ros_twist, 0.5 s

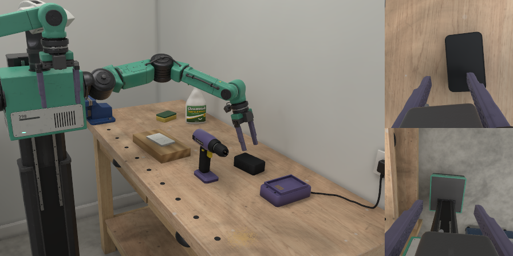R 331 9 360, 0 0 -100, 0 -100 0, 80. L 314 707 85, 28 17 -94, 18 -97 -13, 55. Camera 1410 -193 683, -81 47 -36, 50 87 2

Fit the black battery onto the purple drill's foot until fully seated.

right_twist: {linear: {x: 0.000, y: 0.000, z: 0.000}, angular: {x: 0.00, y: 0.00, z: 0.00}}
right_gripper: {position: 0.080}
left_twist: {linear: {x: -0.037, y: -0.063, z: 0.039}, angular: {x: -0.22, y: 0.04, z: 0.01}}
left_gripper: {position: 0.080}
